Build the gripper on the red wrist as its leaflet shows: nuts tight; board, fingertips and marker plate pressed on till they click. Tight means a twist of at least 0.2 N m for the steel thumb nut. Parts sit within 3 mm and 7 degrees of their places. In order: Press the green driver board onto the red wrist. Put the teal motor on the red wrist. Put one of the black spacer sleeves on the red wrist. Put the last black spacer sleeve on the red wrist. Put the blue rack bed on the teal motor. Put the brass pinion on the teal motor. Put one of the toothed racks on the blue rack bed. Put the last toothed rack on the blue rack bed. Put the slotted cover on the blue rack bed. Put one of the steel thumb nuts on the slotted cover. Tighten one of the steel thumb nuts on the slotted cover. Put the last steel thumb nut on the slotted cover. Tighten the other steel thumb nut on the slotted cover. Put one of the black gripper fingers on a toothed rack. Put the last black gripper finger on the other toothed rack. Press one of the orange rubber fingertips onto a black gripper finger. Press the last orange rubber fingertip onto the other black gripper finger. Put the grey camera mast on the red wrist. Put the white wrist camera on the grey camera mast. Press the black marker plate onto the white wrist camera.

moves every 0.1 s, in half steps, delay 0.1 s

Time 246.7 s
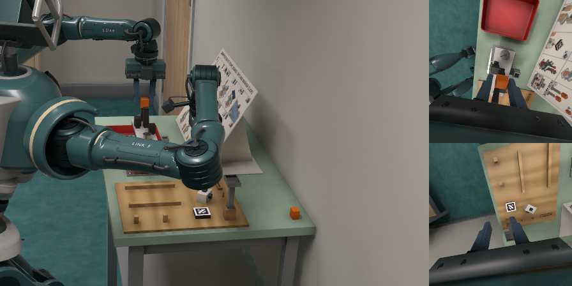C525 R509690632500600500477500597040e507655558 L466688718498600497598502522032e395643742

R567522520502498494500 L473460512e474474505
R594534527503498490500 L437466526
R608542532503498488500 L408484537502500500500
R616546534503498486500 L396504542
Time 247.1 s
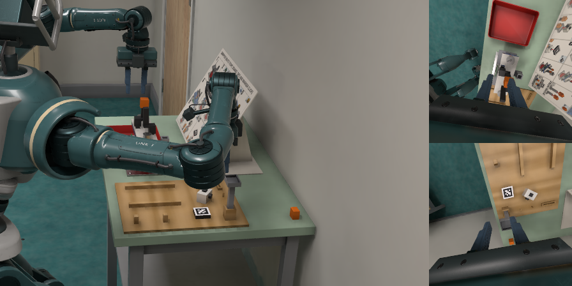C525 R525696637505600501476500597040e509656562 L457680722499600498598502522032e388639744

R618550533505498484500 L392516542
R616552534505498484500 L390520542502500500500
R614552532505500484500 L392524540
R612554532505500486500 L394526540
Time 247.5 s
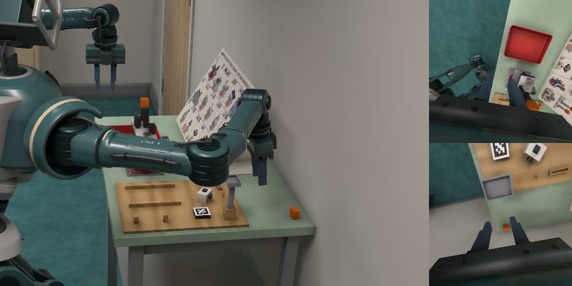C525 R550707644515599504474500597040e512659571 L433683731500600499598500522032e365643750

R606560530503498488500 L396526540e390528494
R594560527501498490500 L404524537500500500500e393522484
R565554518 L424520530e419522483
R531546510502500496500 L447514521
